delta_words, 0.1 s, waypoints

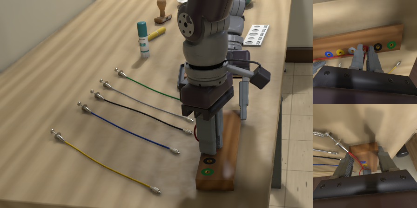R 87 468 883, -11 84 -53, 98 1 -19, 60. L 48 454 753, 0 100 1, -53 1 -85, 14. Camera 489, -5 44 90, 99 10 0

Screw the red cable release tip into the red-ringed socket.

R right 0 tipaway 0 close 14 L right 0 cw 1 open 1
